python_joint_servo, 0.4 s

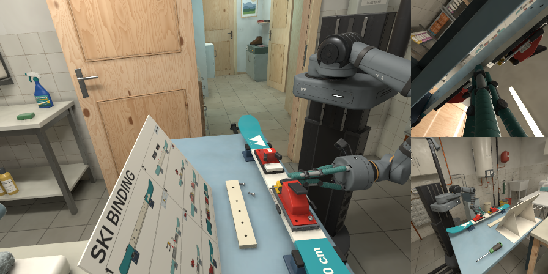R joints -39 -44 98 102 -96 98 -11, 461 170 53, 85 -53 0, 53 85 -1, 9. Torso joints 843. Base. Camera 960 476 471, -49 -75 -45, -81 58 -7
arm.servo_j([-0.679, -0.771, 1.715, 1.785, -1.677, 1.703, -0.198])
arm.gripper.move(0.009)
torso.move(0.843)
base.move(0.000, 0.000, 0.000)

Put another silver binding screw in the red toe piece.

arm.servo_j([-0.622, -0.861, 1.413, 2.154, -1.625, 1.516, -0.044])
arm.gripper.move(0.000)
